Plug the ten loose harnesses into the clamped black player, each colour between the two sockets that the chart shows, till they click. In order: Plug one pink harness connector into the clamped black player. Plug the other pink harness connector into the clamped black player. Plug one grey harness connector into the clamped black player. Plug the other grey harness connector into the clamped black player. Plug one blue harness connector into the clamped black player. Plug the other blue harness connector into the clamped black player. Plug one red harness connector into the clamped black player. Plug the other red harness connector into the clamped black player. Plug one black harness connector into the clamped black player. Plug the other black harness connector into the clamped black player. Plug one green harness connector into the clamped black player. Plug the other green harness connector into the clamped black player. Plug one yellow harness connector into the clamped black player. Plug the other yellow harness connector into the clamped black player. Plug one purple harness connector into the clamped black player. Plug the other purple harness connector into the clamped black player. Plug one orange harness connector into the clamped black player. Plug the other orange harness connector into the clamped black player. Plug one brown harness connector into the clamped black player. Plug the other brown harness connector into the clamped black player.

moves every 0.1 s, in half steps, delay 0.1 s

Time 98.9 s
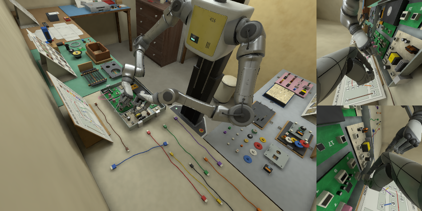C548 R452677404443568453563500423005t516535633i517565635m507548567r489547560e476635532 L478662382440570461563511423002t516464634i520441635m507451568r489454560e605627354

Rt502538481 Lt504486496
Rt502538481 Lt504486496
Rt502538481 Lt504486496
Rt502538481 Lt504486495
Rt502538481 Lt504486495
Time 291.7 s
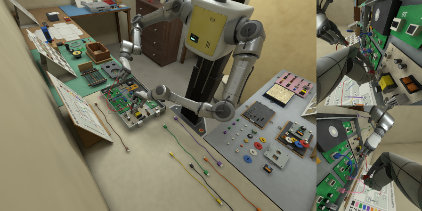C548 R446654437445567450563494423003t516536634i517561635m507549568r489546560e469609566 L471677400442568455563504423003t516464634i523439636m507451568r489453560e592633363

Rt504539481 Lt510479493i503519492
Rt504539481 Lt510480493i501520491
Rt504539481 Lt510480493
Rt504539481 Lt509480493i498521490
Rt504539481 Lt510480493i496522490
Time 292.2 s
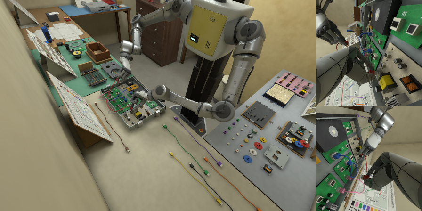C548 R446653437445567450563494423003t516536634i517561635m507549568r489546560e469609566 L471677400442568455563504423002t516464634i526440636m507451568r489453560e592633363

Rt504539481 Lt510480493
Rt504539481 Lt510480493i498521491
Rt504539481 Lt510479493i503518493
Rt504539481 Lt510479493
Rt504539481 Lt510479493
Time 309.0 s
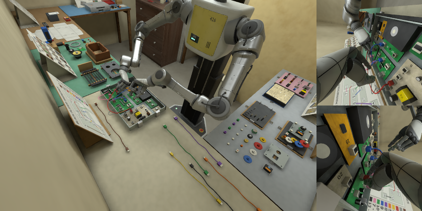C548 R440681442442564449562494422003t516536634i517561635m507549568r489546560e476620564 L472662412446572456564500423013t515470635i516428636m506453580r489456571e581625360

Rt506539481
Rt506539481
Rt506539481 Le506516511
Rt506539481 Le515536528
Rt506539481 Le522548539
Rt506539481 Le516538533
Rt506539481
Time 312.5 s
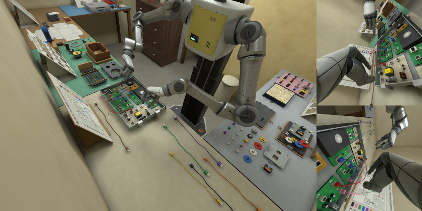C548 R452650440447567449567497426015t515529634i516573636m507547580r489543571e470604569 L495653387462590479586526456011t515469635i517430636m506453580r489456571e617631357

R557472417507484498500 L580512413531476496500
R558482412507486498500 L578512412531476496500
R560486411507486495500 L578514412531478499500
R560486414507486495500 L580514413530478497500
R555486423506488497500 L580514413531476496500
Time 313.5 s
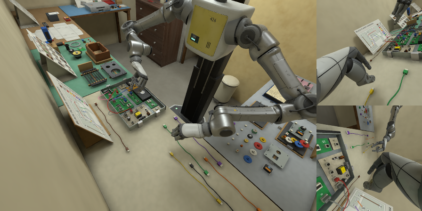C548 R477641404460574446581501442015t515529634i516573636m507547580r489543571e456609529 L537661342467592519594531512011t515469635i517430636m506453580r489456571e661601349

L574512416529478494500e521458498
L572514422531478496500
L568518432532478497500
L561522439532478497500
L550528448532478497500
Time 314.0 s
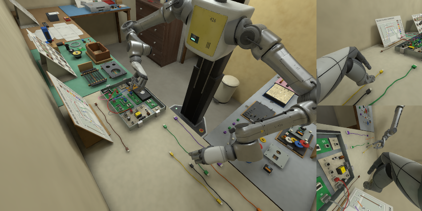C548 R476641404461574446581501442015t515529634i516573636m507547580r489543571e456609529 L556665321463586537589522539011t515469635i517430636m506453580r489456571e668592350

L545532454532476494500
L539536460529478494500
L534536466525480496500
L526534475521484498500
L516528485513490498500
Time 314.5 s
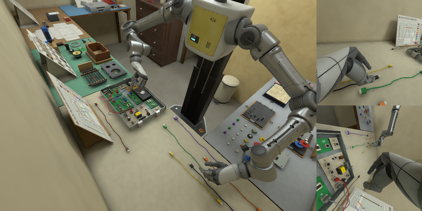C548 R476641404461574446581501442015t515529634i516573636m507547580r489543571e456609529 L568674309457574551580505560011t515469635i517430636m506453580r489456571e667601352

L510520492507496498500
L504510498
hold
hold
hold
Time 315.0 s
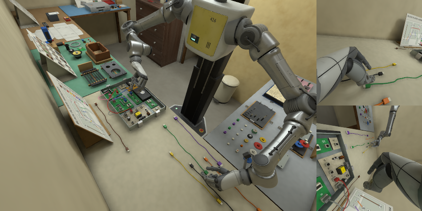C548 R476641404461574446581501442015t515529634i516573636m507547580r489543571e456609529 L570678306455570555577500564011t515469635i517430636m506453580r489456571e664605353

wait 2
R499498504
R497498506 L497498506
hold
R500500503
hold
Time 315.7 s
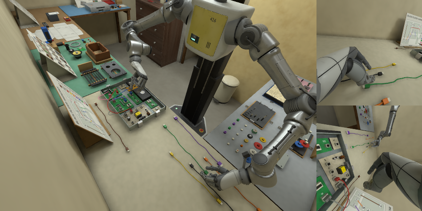C548 R476641404461574446581501442015t515529634i516573636m507547580r489543571e456609530 L570679307455571555577500564011t515469635i517430636m506453580r489456571e664605353

hold
L491502510e493500496
L480508519e490500493
L469512525e486508495
L463516529
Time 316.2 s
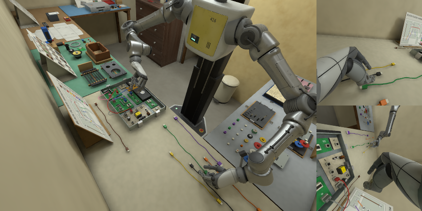C548 R476641404461574446581501442015t515529634i516573636m507547580r489543571e456609529 L567680309455571555577500564011t515469635i517430636m506453580r489456571e664605352

L463518529
L470520527
L480516519
L488516513499502499500
L493514507
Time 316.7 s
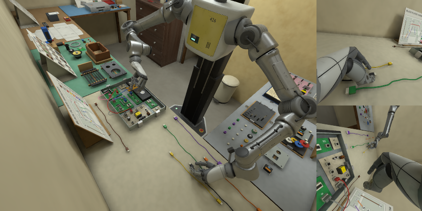C548 R476641404461574446581501442015t515529634i516573636m507547580r489543571e456609529 L559685314455571555577500564011t515469635i517430636m506453580r489456571e660609352

L497514506
L502512504
L500508503
L500504503
L500500503
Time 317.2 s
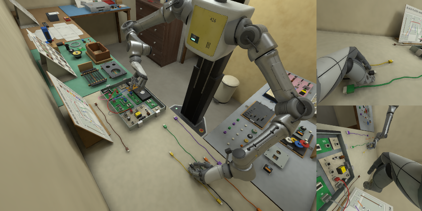C548 R476641404461574446581501442015t515529634i516573636m507547580r489543571e456609529 L558689315456571555578500563012t515469635i517430636m506453580r489456571e658611353

Lt500498500i500503500
Lt501495500i501507500
R500498503
Lt501494500i500507500
Lt501494500i500507500
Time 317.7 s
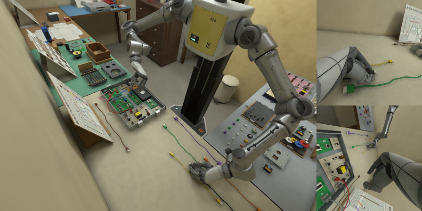C548 R476641404461574446581501442015t515529634i516573636m507547580r489543571e456609529 L559689315456571555578499563005t516466635i517436636m506453580r489456571e658611353

Lt501494500i501507500
Lt501492498i502509497
Lt503476491i505524489m500500497r500500498
Lt505462481i507536479r500500497
Lt506457477i509538475m501500496r500500497
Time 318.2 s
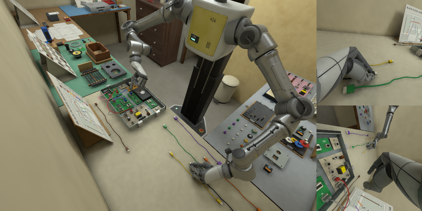C548 R476641404461574446581501442015t515529634i516573636m507547580r489543571e456609529 L558689315456571555578499563000t516464635i517442636m506453578r489456570e658611353

Lt506457477i509541475m501500497r500500497
Lt505461481i508539478m500500497r500500497
Lt504469487i507533484m500500497r500500497
Lt503472489i506531485m500500497r500499497
Lt502479493i504524490m500500497r500499497
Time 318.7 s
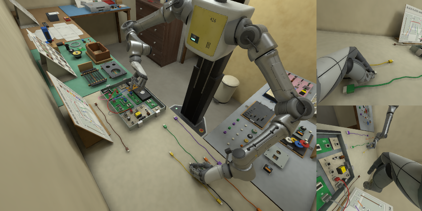C548 R476641404461574446581501442015t515529634i516573636m507547580r489543571e456609529 L558689315456571555578500563000t517462634i517440636m507453573r489456565e658611353

L500496503t502479493i504522491m500500497r500499497
L499480504499500501500t503475490i505527488m500500497r500499497
L499460504496502502500t503476491i504525489m500499497
L499442507493506502500t503478492i504522490r500499499
L495432509490512502500t503476491i505524489m500499499e512454484
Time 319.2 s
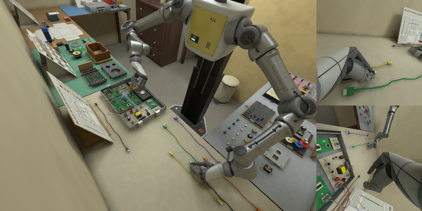C548 R476641404461574446581501442015t515529634i516573636m507547580r489543571e456609529 L558684315456572554578501562000t516462635i517440636m507452569r489454560e660609353

Re503506497 L491428513485518502500t503472489i505528487
L488428516479522502500t504468486i507532484
L485432522478526504500t504465484i507536481
L483432522475528504500t505461481i508539478
L481434526475530504500t506458478i509542474
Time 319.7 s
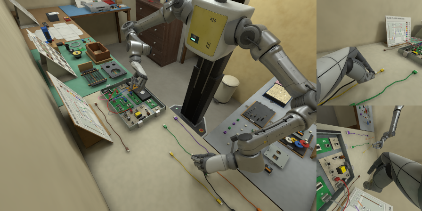C548 R476641404461574446581501442015t515529634i516573636m507547580r489543571e456610529 L556666319464580548588512545000t516462635i518441636m507452568r489454560e664597349

L479434529475530504500t505461480i508539477
L476434532475528504500t504467485i507534482m500499499e495468487
L476434532473528505500t504469486i507533483e494464486
L477434534473528505500t503476491i505525489r500499499
L477434534475528504500t502479493i504522491
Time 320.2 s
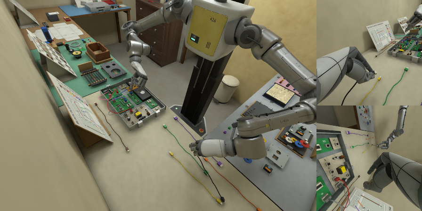C548 R476641404461574446581501442015t515529634i516573636m507547580r489543571e457609529 L550650325472589535596523516000t516462635i517441636m507451567r489454560e664587346

L476434532475528504500t502479493
L475436534475530504500t503476491i505524489
L476440535475530504500t503478492i504522491r500500501
L475442537475528504500t502478492
L472448537475528504500t502478492
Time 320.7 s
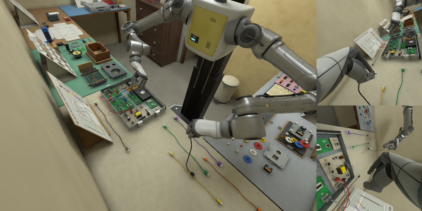C548 R476641404461574446581501442015t515529634i516573636m507547580r489543571e457610529 L544634333476595519595527485001t516463635i517441636m507451567r489453560e662580343

L468452538475528504500t502478492
L462458539475528504500t502478492
L459462541475528504500t502478492
L457464542475528504500t502478492
L455464543475528504500t503476491i505525489
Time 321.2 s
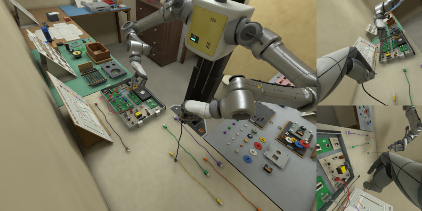C548 R476641404461574446581501442015t515529634i516573636m507547580r489543571e457610529 L533622343476597500585521452001t516462635i517440636m507451567r489453560e652579338

L451462545473528505500t502478492i504523490
R501500501 L450464546473528505500t502479492
R505504488 L447464546475528504500t503476491i504524489
R509510473 L448464545475528504500t503472489i503528487
R514516456497500500500 L451466542476526505500t503476491i502524489
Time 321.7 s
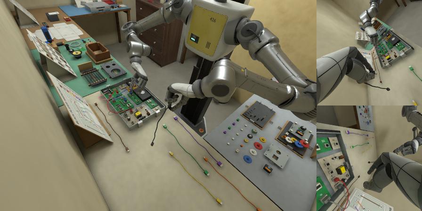C548 R477642401461574446581501442015t515529634i516573636m507547580r489543571e457611526 L519613353471594484569509428001t516462635i518441636m507451567r489453560e635581333

R517520443 L455470540479522505500t503477492i504523491
R522524431 L461476537483518504500t503474490i504526488
R525528422497500503500 L465484533487514502500t503476491i505525489
R525526425 L470490527493508502500t503478492i504522490
R521522435496500502500 L475494521t503478492i504522491
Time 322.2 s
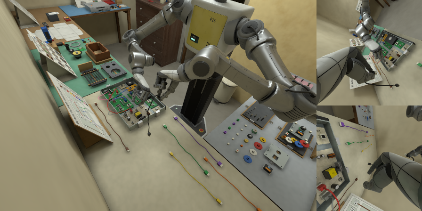C548 R481649384460573445581500442015t515529634i516573636m507547580r489543571e461618512 L508608361466591476557500418001t516463635i518441636m507451567r489453560e622582332

R518518451 L482496516t503478492
R513512465 L487496515t503478492
R506504481 Lt503478492
L497498506t503478492
Lt503478492
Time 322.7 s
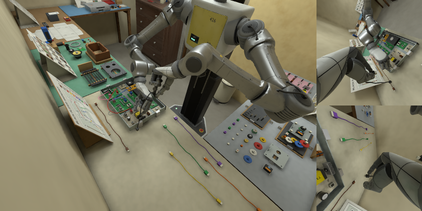C548 R484653374460572444581500442015t515529634i516573636m507547580r489543571e465621500 L504607364465591476557500418001t516462635i517440636m507451567r489453560e615583332

L502498504t503478492
Lt503478492
Lt503478492
Lt503478492
Lt503478492
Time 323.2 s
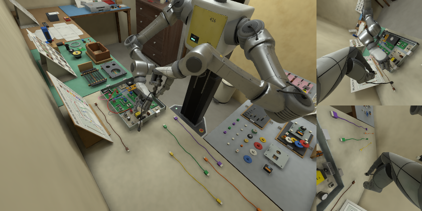C548 R484652374460572444581500442015t515529634i516573636m507547580r489543571e465622500 L505607364465591476557500418001t516462635i517440636m507451567r489453560e615583332

Lt503479492
Lt503479492
Lt503478492
Lt503478492
Lt503478492
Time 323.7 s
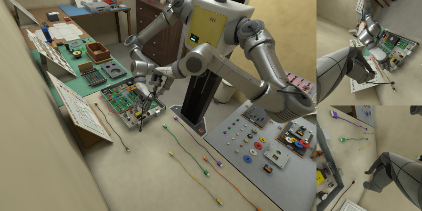C548 R484653374460572444581500442015t515529634i516573636m507547580r489543571e465622500 L505608364465591476557500418001t516462635i517440636m507451567r489453560e615583332

Lt503478492
Lt502479492
Lt502479492
Lt502478492
Lt503478493
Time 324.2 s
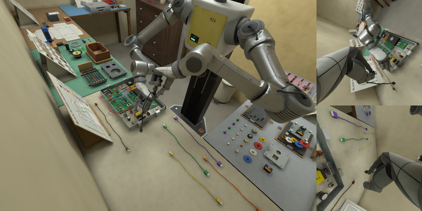C548 R484653374460572444581500442015t515529634i516573636m507547580r489543571e465622500 L505608364465591476557500418001t516463635i517441636m507451567r489453560e615583332

Lt503478493
Lt503478492
Lt503478492
Lt503478492
Lt502479492
Lt502479492
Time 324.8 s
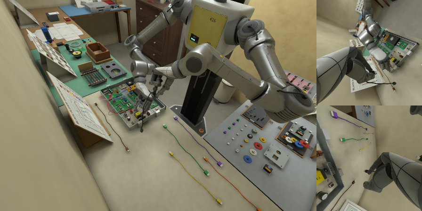C548 R484652374460572444581500442015t515529634i516573636m507547580r489543571e465622500 L505607364465591476557500418001t516462635i517440636m507451567r489453560e615583332

Lt502479492
Lt502478492
Lt502478492
Lt502478492
Lt502479492
Lt502479492
Lt502479492
Lt502478493
Lt502478493
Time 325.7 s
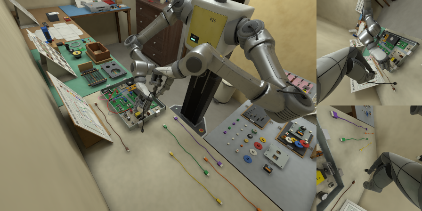C548 R484652374460572444581500442015t515529634i516573636m507547580r489543571e465622500 L505608364465591476557500418001t516463635i517441636m507451567r489453560e615583332

Lt502478493
Lt502478492
Lt502478492
Lt502478492
Lt502478492
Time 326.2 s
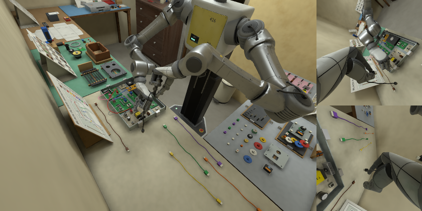C548 R484652374460572444581500442015t515529634i516573636m507547580r489543571e465622500 L505608364465591476557500418001t516463635i517440636m507451567r489453560e615583332

Lt502478492
Lt502478492
Lt502478492
Lt502478492
Lt502478492
Lt502478492
Lt502478492
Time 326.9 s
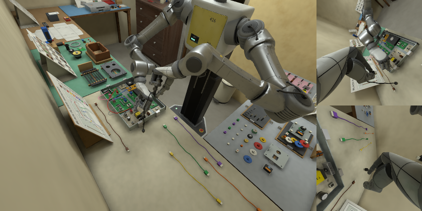C548 R484652374460572444581500442015t515529634i516573636m507547580r489543571e465622500 L505608364465591476557500418001t516463635i517440636m507451567r489453560e615583332

Lt502478492
Lt502478492
Lt502478492
R508504494499498501500 Lt502478492
R519510482499496501500 Lt502478492
R531516469497494500500 Lt502478492
R538524459496494502500 Lt502478492
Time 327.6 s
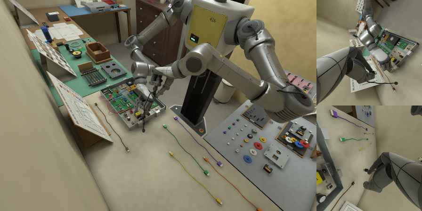C548 R486654372460572443582500443015t515529634i516573636m507547580r489543571e466622498 L505607364465591476557500418001t516463635i517440636m507451567r489453560e615583332

R539526454496494502500 Lt502478492
R535524453496494502500 Lt502478492
R522522458499494501500 Lt502478492
R508518464 Lt502478492
R497512470 Lt502478492
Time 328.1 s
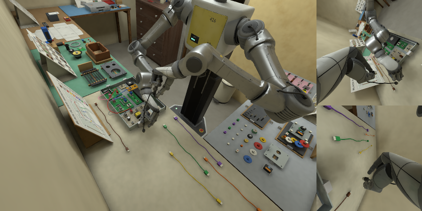C548 R495661359463570439585500448015t515529634i516573636m507547580r489543571e473625487 L505608364465591476557500418001t516463635i517440636m507451567r489453560e615583332

R492510476 Lt502478492
R489506482497500500500 Lt502478492
R492502488 Lt502478492
R494500495 Lt502478492
Lt502478492
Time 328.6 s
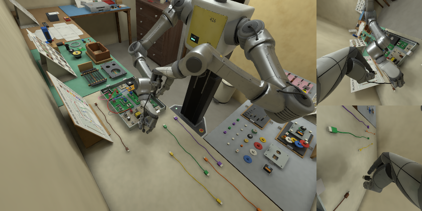C548 R493663352463569438585499448015t515529634i516573636m507547580r489543571e474624481 L505608364465591476557500418001t516463635i517440636m507451567r489453560e615583332

R500498503 Lt502478492
Ri500498499 Lt502478492
Rt501504500i500495499 Lt502478492
Ri500495500 Lt502478492
Rt501504500 Lt502478492
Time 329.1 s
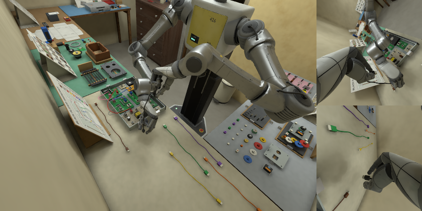C548 R493663352463569438585499448013t515530634i517571635m507547580r489543571e474623481 L505607364465591476557500418001t516463635i517440636m507451567r489453560e615583332

Rt500503500i500496500 Lt502478492
Rt500503500i500495500 Lt502478492
Rt500503500i500495500 Lt502478492
Rt501504500i501495500 Lt502478492
Ri501495500 Lt502478492
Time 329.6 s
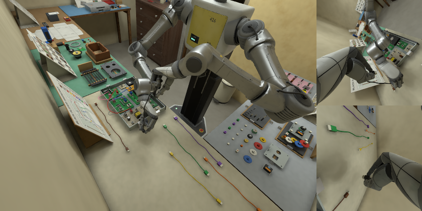C548 R493663352463569438585499448004t516535634i517564636m507547580r489543571e474623481 L505608364465591476557500418001t516463635i517440636m507451567r489453560e615583332

Rt500499500i500497500 Lt502478492
Rt502516494i503482493m500500499r500500498 Lt502478492
Rt504532487i506468484m500500497r500500497 Lt502478492
Rt505541479i508461476m500500496r500500497 Lt502478492
Rt505540480r500500497 Lt502478492
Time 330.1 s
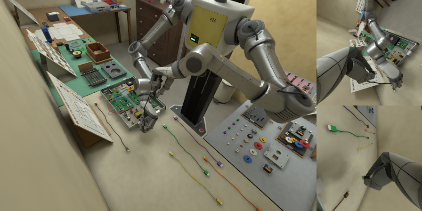C548 R493663352463569438585499448000t516537634i518559635m507547578r489543569e474623481 L505608364465591476557500418001t516463635i517440636m507451567r489453560e615583332

Rt505540480m500500497r500500497 Lt502478492
Rt505539480m500500497r500500497 Lt502478492
Rt505539480m500500497r500500497 Lt502478492
Rt505539479m500500497r500501497 Lt502478492
R494494513t505539479m500500497r500501497 L500498503499500501500t502478492
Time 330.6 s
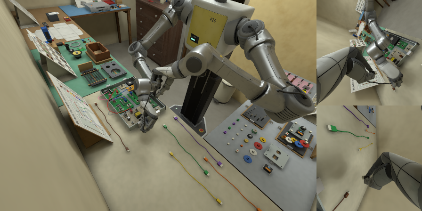C548 R493663352463569438585499448000t517539634i518560635m507547573r489543565e474623481 L505608364465591476557500418001t516463635i517440636m507451567r489453560e615583332

R484486529500502500500t505539480m500500497 L497498503497500503500t502478492
R474480549499506499500t505539480i508461476m500501497r500501498 L497500503495500506500t502478492
R465474565499508499500t505539480e482510562 L496502504495498509500t502478492
R455468578499510499500t505539480m500501498r500502499e478506575 L495504506493498510500t502478492
R450466587497510500500t505539480 L492504509493498510500t503478492
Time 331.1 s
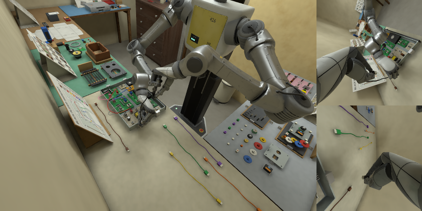C548 R487660361461569439583499445000t517539634i518560635m507548569r489545561e471624490 L504608363462588474557500418001t516463635i517440636m507451567r489453560e616584332

R446468592497512500500t505539480 L485510519493498510500t503478492
R443474595499512499500t505539480 L477518534493498510500t503479492
R443482595499510499500t505539480 L467524551493500510500t503476491i505525489
R442490596499510499500t505539480 L456530568495500512500t503477491
R443494597500510500500t505539480 L450536582495498512500t504472489i506529486
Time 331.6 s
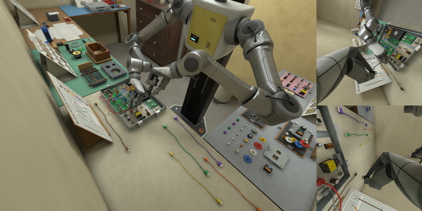C548 R473653385456568442578497437000t517539634i518560635m507548568r489547560e464623515 L498612369454583468558501419001t516462635i517440636m507451567r489453560e612592334

R443494597499510501500t505539480 L447540587493498510500t504468487i507532484
R445492596497510500500t505539480 L445542590493498510500t505465484i508536481
R443490595497510500500t505539480 L446542592493498510500t505461481i508539478
R443492595499510499500t505539480 L446542592493498510500t506458478i509542474
R445496593499508499500t505539480 L446542589495500512500t506458478
